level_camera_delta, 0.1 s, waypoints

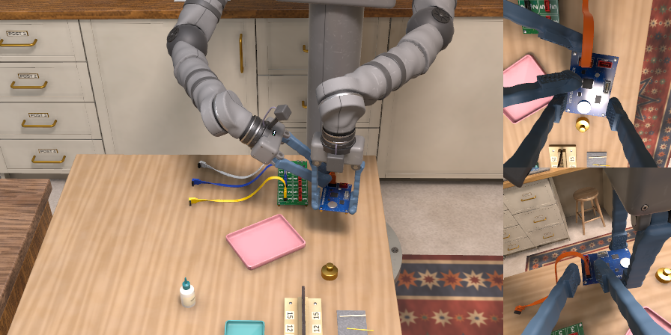R 124 964 1173, 83 52 -18, -21 -1 -98, 22. L 141 986 1106, 0 100 0, 98 0 -21, 59. Camera 1091, -2 63 78, 100 3 0

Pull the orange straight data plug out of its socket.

R514510496500499500500 L500500500500501500491
